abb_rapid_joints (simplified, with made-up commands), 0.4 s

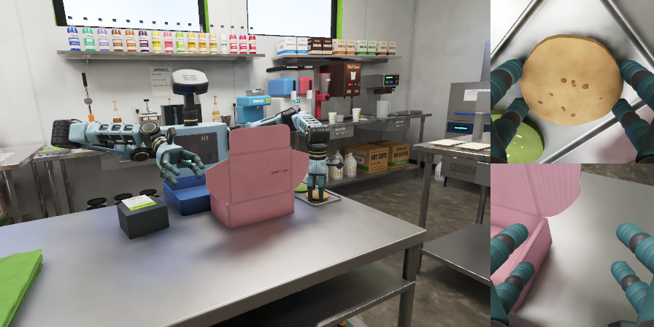R joints 138 65 -122 134 -122 48 -23, 522 -152 165, 83 29 -47, 33 -94 0, 70, tips 19 -43 131, 19 43 131, -19 43 131, -19 -43 131. L joints 117 44 -122 75 -68 83 -22, 556 310 20, 0 0 -100, 70 -72 0, 74, tips 19 44 131, 19 -46 131, -19 -46 131, -19 43 131. Torso joints 569. Base. Camera 1343 -354 390, -88 42 -24, 44 90 -5
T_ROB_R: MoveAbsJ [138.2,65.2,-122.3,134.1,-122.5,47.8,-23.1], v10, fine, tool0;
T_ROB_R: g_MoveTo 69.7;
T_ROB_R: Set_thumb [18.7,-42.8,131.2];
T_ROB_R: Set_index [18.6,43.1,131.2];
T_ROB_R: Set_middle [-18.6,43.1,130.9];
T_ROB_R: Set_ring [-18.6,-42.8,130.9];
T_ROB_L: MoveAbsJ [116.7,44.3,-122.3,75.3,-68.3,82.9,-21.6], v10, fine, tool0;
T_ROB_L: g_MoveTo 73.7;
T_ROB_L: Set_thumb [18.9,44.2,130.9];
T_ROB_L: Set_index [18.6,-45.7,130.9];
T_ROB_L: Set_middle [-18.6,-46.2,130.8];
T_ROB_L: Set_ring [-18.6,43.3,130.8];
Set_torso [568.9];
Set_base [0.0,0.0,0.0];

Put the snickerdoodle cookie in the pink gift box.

T_ROB_R: g_MoveTo 69.5;
T_ROB_R: Set_thumb [18.7,-43.2,130.9];
T_ROB_R: Set_index [18.6,43.3,131.4];
T_ROB_R: Set_middle [-18.6,43.1,130.8];
T_ROB_R: Set_ring [-18.6,-42.7,131.0];
T_ROB_L: MoveAbsJ [122.2,40.4,-118.8,73.5,-65.1,90.8,-15.5], v200, fine, tool0;
T_ROB_L: g_MoveTo 58.7;
T_ROB_L: Set_thumb [18.9,38.0,131.0];
T_ROB_L: Set_index [18.6,-35.8,131.9];
T_ROB_L: Set_middle [-18.6,-36.2,131.8];
T_ROB_L: Set_ring [-18.6,34.5,130.8];
Set_base [0.0,-0.1,0.0];
